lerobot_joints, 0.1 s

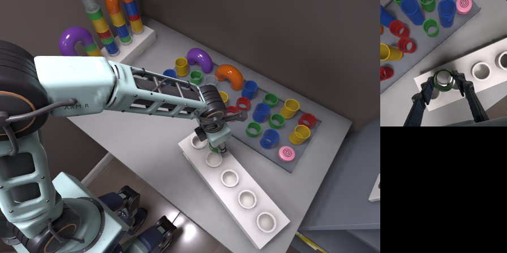R joints 0 24 -25 113 15 37 -8, 475 -170 124, 13 -6 -99, -42 -91 0, 54. Torso joints 391. Base. Camera 223 -290 827, 32 29 -90, 60 -80 -5
{"j1.pos": -0.1, "j2.pos": 23.6, "j3.pos": -24.5, "j4.pos": 113.5, "j5.pos": 15.0, "j6.pos": 37.3, "j7.pos": -8.1, "grip.pos": 39, "t1.pos": 390.5, "forward.pos": 0.0, "left.pos": 0.0, "turn_left.pos": 0.0}

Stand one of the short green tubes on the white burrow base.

{"j1.pos": -0.4, "j2.pos": 23.7, "j3.pos": -24.7, "j4.pos": 113.4, "j5.pos": 14.8, "j6.pos": 37.4, "j7.pos": -7.7, "grip.pos": 33, "t1.pos": 390.6, "forward.pos": 0.0, "left.pos": 0.0, "turn_left.pos": 0.0}
